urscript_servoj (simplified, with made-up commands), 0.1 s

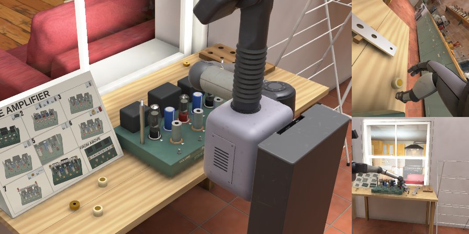R joints 83 4 -70 82 65 -41 50, 344 -570 48, -1 0 -100, -50 -86 0, 55, tips 13 5 105, 20 73 105, 5 73 105, -9 33 55. Torso joints 819. Base. Camera -538 877 1080, 57 -62 -54, -73 -68 2
servoj([1.4560, 0.0734, -1.2158, 1.4313, 1.1263, -0.7140, 0.8654])
rq_move(81)
set_thumb([0.013, 0.005, 0.105])
set_index([0.020, 0.073, 0.105])
set_middle([0.005, 0.073, 0.105])
set_ring([-0.009, 0.033, 0.055])
set_torso([0.819])
set_base([0.000, 0.000, 0.0000])

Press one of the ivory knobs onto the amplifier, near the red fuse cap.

servoj([1.4468, 0.0767, -1.2088, 1.4243, 1.1300, -0.7060, 0.8759])
rq_move(82)
set_thumb([0.013, 0.006, 0.104])
set_base([0.000, 0.000, 0.0002])
